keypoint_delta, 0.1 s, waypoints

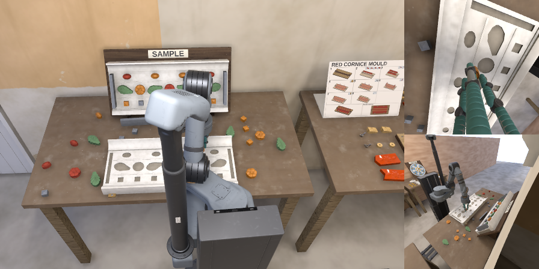R 11 1218 947, 1 100 0, 88 -1 -47, 31. Base. Camera 1314, 1 76 64, 100 -2 0

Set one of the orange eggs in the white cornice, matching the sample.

R431511522504500497491501506 B500500500
